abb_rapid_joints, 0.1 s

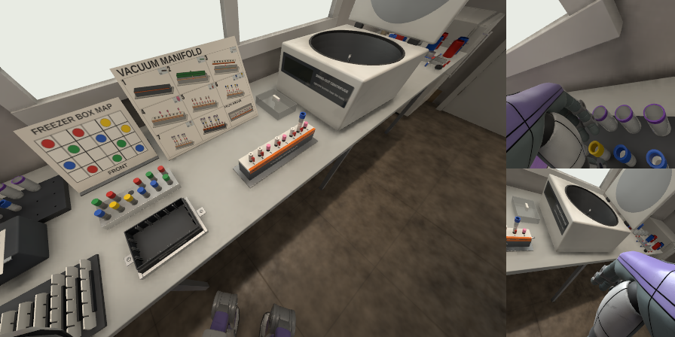R joints 49 76 33 131 89 -109 35, 358 -351 1114, 0 0 -100, 100 0 0, 96, tips 15 -12 123, 21 106 124, 4 106 125, -13 107 122. L joints 97 119 -99 88 62 -44 77, 165 755 854, 0 0 -100, -5 -100 0, 29, tips 15 -24 124, 24 -69 125, 6 -69 125, -10 -40 66. Torso joints 375. Base. Head 12 54. Camera 174 15 1244, 57 12 -81, 21 -98 0
T_ROB_R: MoveAbsJ [49.3,76.5,32.6,131.0,89.3,-108.9,35.1], vmax, fine, tool0;
T_ROB_R: g_MoveTo 96.0;
T_ROB_R: Set_thumb [14.9,-12.1,123.1];
T_ROB_R: Set_index [21.1,105.7,124.2];
T_ROB_R: Set_middle [4.0,106.3,125.3];
T_ROB_R: Set_ring [-12.5,106.7,121.6];
T_ROB_L: MoveAbsJ [96.7,119.4,-99.4,87.9,62.3,-44.1,77.5], vmax, fine, tool0;
T_ROB_L: g_MoveTo 29.5;
T_ROB_L: Set_thumb [15.2,-24.3,124.5];
T_ROB_L: Set_index [24.1,-68.6,125.2];
T_ROB_L: Set_middle [6.0,-69.0,125.0];
T_ROB_L: Set_ring [-9.8,-40.3,66.0];
Set_torso [374.9];
Set_base [0.0,0.0,0.0];
Set_head [11.9,54.3];

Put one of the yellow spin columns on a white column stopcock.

T_ROB_R: MoveAbsJ [49.3,76.6,32.5,131.1,89.3,-108.8,35.2], vmax, fine, tool0;
T_ROB_R: Set_thumb [14.9,-12.0,123.1];
T_ROB_R: Set_index [21.1,105.6,124.3];
T_ROB_R: Set_ring [-12.6,106.7,121.6];
T_ROB_L: MoveAbsJ [96.7,118.4,-100.2,84.1,64.0,-42.9,75.9], vmax, fine, tool0;
T_ROB_L: Set_thumb [14.5,-24.3,124.5];
T_ROB_L: Set_ring [-9.8,-40.5,65.5];
Set_head [12.1,54.3];
